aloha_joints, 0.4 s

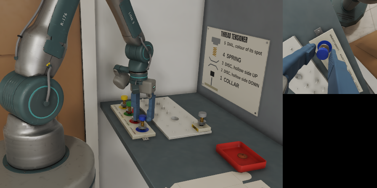R joints 21 21 127 -1 31 -16, 417 -151 64, 0 0 -100, 8 100 -1, 38. Torso joints 124. Base. Camera -549 -507 517, 89 32 -33, 34 -94 2
[0.369, 0.374, 2.221, -0.011, 0.545, -0.276, 0.43, 0.124, 0.000, 0.000, 0.000]

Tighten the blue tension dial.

[0.401, 0.358, 2.252, 0.004, 0.532, -1.224, 0.43, 0.124, 0.000, 0.000, 0.000]
